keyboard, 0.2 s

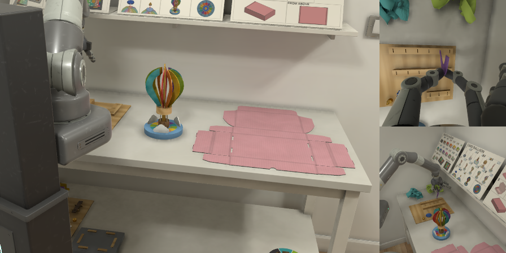R -458 504 1628, -15 97 18, 18 -15 97, 0, tips 0 -8 174, 30 124 156, 0 11 176, -30 126 156. Base. Camera 666, 2 41 91, 100 -5 0

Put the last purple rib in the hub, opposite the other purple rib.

> d7 r16 s7 e3
